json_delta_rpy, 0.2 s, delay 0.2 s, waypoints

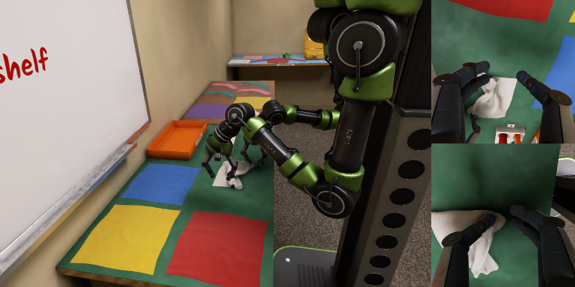R 328 -140 29, 0 0 -100, -100 3 0, 21, tips 0 -20 145, 12 19 147, -12 19 147. L 426 82 101, 0 0 -100, 100 4 0, 40, tips 0 29 145, 12 -28 146, -12 -28 147. Base. Camera 252 822 614, 22 -86 -46, -98 -21 -6

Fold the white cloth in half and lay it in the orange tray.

{"right": {"position": {"x": -0.2, "y": -0.2, "z": 2.5}, "rotation": {"roll": 0.0, "pitch": 0.1, "yaw": -0.1}, "grip": 0.18, "thumb": {"thumb_x": 0.0, "thumb_y": -0.3, "thumb_z": 0.1}, "index": {"index_x": 0.0, "index_y": 0.4, "index_z": 0.1}, "middle": {"middle_x": 0.0, "middle_y": -0.3, "middle_z": -0.6}}, "left": {"rotation": {"roll": 0.2, "pitch": 0.5, "yaw": 0.4}, "thumb": {"thumb_x": 0.0, "thumb_y": -0.3, "thumb_z": 0.0}, "index": {"index_x": 0.0, "index_y": 1.2, "index_z": -0.1}, "middle": {"middle_x": 0.0, "middle_y": -0.1, "middle_z": -0.1}}, "base": {"forward": 0.0, "left": 0.1, "turn_left": 0.0}}
